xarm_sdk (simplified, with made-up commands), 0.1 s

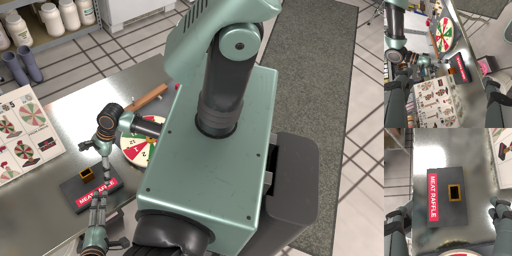R 436 -148 116, 25 33 -91, 79 -61 0, 126, tips 0 -85 140, 12 84 141, -12 84 141. L 295 57 248, 28 -77 -57, -19 54 -82, 126, tips 0 75 145, 12 -74 147, -12 -74 147. Base. Camera 40 304 1127, 8 -58 -81, -97 -25 8
right.set_servo_cartesian([436.5, -147.8, 115.8, -179.9, -24.4, 52.1])
right.set_gripper_position(850)
right.move_thumb(0.0, -85.1, 139.5)
right.move_index(11.5, 83.6, 140.6)
right.move_middle(-11.5, 83.6, 140.6)
left.set_servo_cartesian([294.9, 56.8, 248.2, -124.7, 0.3, -160.5])
left.set_gripper_position(850)
left.move_thumb(0.0, 75.1, 145.4)
left.move_index(11.5, -74.1, 146.5)
left.move_middle(-11.5, -74.1, 146.5)
base.move(0.0, 0.0, 0.0)

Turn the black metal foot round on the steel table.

right.set_servo_cartesian([438.9, -146.1, 115.3, -179.8, -24.3, 52.1])
right.move_thumb(0.0, -84.9, 139.6)
right.move_index(11.5, 84.0, 140.2)
right.move_middle(-11.5, 84.0, 140.2)
left.set_servo_cartesian([297.4, 58.6, 247.4, -124.7, 0.2, -160.5])
